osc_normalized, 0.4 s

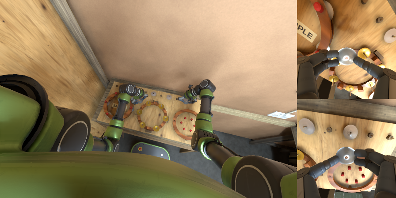R 548 -178 95, 0 -1 -100, 21 -98 0, 31, tips 0 -24 129, 12 25 130, -12 24 130. L 465 181 95, 0 0 -100, 60 -80 0, 31, tips 0 24 129, 12 -25 131, -12 -23 131. Base. Camera 94 15 941, 43 11 -90, 24 -97 0

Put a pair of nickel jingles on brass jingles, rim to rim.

[-0.177, 0.573, 0.004, 0.002, 0.001, 0.222, 0.56, 0.000, 0.000, 0.000, 0.000, 0.000, 0.000, 0.000, 0.000, 0.000, -0.514, -0.205, 0.000, 0.004, -0.003, 0.040, 0.76, 0.000, 0.000, 0.000, 0.000, 0.000, 0.000, 0.000, 0.000, 0.000, 0.000, 0.000, 0.000]
